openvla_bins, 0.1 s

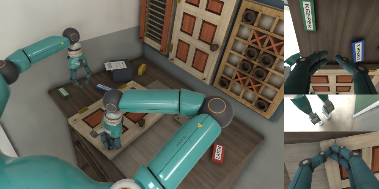R -121 192 822, -15 74 66, -67 -56 48, 0, tips 0 -9 145, 12 8 147, -12 4 145. L -289 -55 1056, 8 85 52, 72 -41 56, 18, tips 0 18 146, 12 -17 147, -12 -17 147. Base. Camera 742, 6 -76 -65

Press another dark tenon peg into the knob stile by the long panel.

128 128 128 128 128 128 0 128 128 128 128 128 128 128 128 128 128 128 128 128 128 128 37 128 128 128 128 128 128 128 128 128 128 128 128
